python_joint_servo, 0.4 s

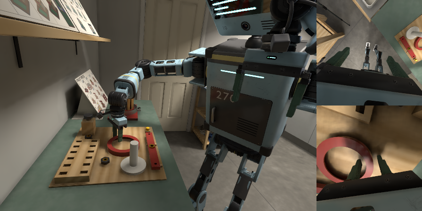R joints 91 65 -98 95 -99 68 36, 452 -416 29, 0 1 -100, -7 -100 -1, 46. L joints 116 36 -67 108 107 -114 78, 402 159 384, 0 0 -100, 0 -100 0, 110. Torso joints 480. Base. Camera 852 258 494, -67 -66 -34, -72 69 8
right.servo_j([1.586, 1.139, -1.710, 1.656, -1.722, 1.194, 0.624])
right.gripper.move(0.046)
left.servo_j([2.022, 0.623, -1.178, 1.885, 1.875, -1.987, 1.354])
left.gripper.move(0.110)
torso.move(0.480)
base.move(0.000, 0.000, 0.000)

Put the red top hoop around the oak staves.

right.servo_j([1.580, 1.136, -1.712, 1.652, -1.726, 1.186, 0.625])
